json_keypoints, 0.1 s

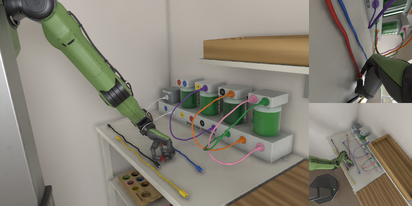R 119 -525 2, -69 23 -69, -32 -95 0, 6, tips 17 31 106, 18 60 108, 7 44 74, -10 41 66. Base. Camera -715 -301 508, 93 -23 -28, -25 -97 -6
{"arm": {"points": [201.6, -553.2, 84.7, 123.1, -512.9, 2.4, 114.9, -537.1, 2.4], "thumb": [17.3, 31.2, 106.4], "index": [18.0, 59.9, 108.1], "middle": [6.5, 43.6, 73.9], "ring": [-9.9, 40.5, 66.2]}, "base": [0.0, 0.0, 0.000]}

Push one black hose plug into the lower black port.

{"arm": {"points": [201.3, -552.7, 83.8, 121.9, -515.1, 1.4, 115.5, -534.0, 1.4], "thumb": [19.3, 46.0, 98.8], "index": [21.1, 46.2, 99.5], "middle": [6.5, 43.6, 71.0], "ring": [-9.9, 40.5, 63.2]}}
